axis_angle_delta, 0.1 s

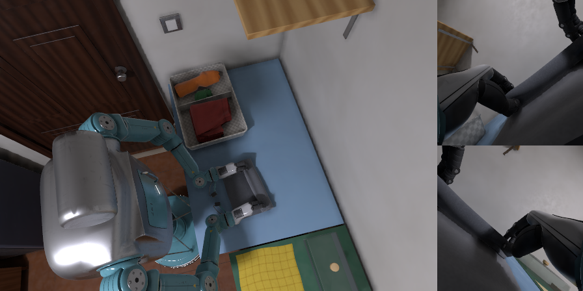R 515 -111 841, 82 0 -57, 57 0 82, 6, tips 16 35 124, 22 57 126, 4 56 125. L 513 74 839, 82 0 -58, -58 0 -82, 11, tips 15 -32 124, 22 -58 126, 4 -58 126. Base. Camera 363 -256 2044, 5 37 -93, 95 -32 -7

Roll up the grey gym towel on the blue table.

right position: 0.0 0.0 0.2; gripper: 2.8; thumb: -0.1 -1.0 0.0; index: -0.1 1.4 -0.2; middle: 0.0 1.2 0.0
left position: 0.0 0.1 0.2; rotation: -0.05 -0.97 -0.25 0.1; gripper: 2.8; thumb: 0.0 0.5 0.0; index: -0.1 -1.2 -0.1; middle: 0.0 -1.2 -0.1
base: 0.0 0.0 0.0
